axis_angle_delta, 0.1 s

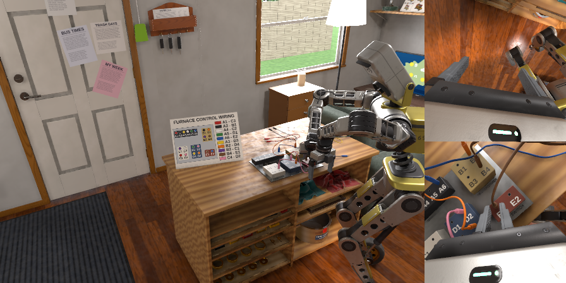R 391 -135 72, 9 -57 -82, -98 -18 1, 20. L 331 190 170, 0 0 -100, -72 -70 0, 110. Base. Camera 426 1515 990, 28 -85 -45, -96 -28 -5

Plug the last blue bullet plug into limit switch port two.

right position: -0.3 1.4 4.8
left position: 0.0 0.0 0.0
base: 0.0 0.0 0.0
